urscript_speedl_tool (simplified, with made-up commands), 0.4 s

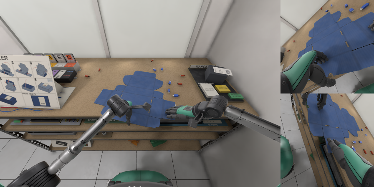R 217 501 246, 13 97 -18, -58 22 79, 30, tips 56 104 75, 27 144 97, 8 154 101, -18 145 97, -40 123 85. L -60 493 287, 1 99 -13, 2 -13 -99, 68, tips 15 -4 125, 21 -87 125, 4 -88 125, -12 -90 122, -28 -91 108. Base. Head 0 42. Camera 1335, 0 73 68, 100 0 0

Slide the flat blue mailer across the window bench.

right: speedl(in_tool([-0.059, -0.048, 0.011, 0.01, 0.00, 0.04]), a=5)
right: rq_move(214)
right: set_thumb([0.000, 0.000, 0.000])
right: set_index([0.000, 0.000, 0.000])
right: set_middle([-0.006, -0.001, 0.001])
right: set_ring([0.000, 0.000, 0.000])
right: set_little([0.000, 0.000, 0.000])
left: speedl(in_tool([0.077, -0.002, 0.001, -0.01, 0.00, 0.04]), a=5)
left: rq_move(67)
left: set_thumb([0.000, 0.000, 0.000])
left: set_index([0.002, -0.004, 0.002])
left: set_middle([0.002, -0.002, 0.001])
left: set_ring([0.000, 0.000, 0.000])
left: set_little([0.000, 0.000, 0.000])
set_base([0.000, 0.000, 0.000])
set_head([0.00, 0.00])
